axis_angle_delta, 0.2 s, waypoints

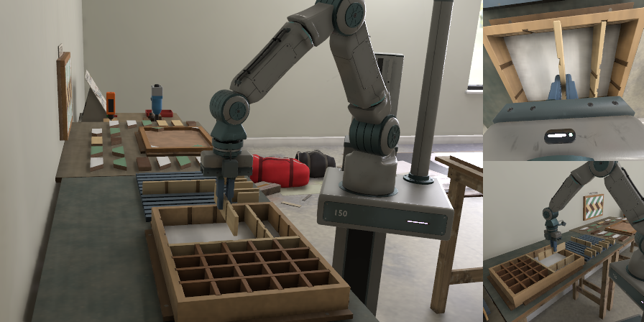R 428 -328 90, -2 -2 -100, -46 89 -1, 8. Base. Camera 1538 -55 502, -94 -20 -26, -22 97 5

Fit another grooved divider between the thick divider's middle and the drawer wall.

position: 0.0 0.0 -0.2; rotation: 0.27 0.06 0.96 0.2; gripper: 0.0
base: 0.0 0.0 0.0
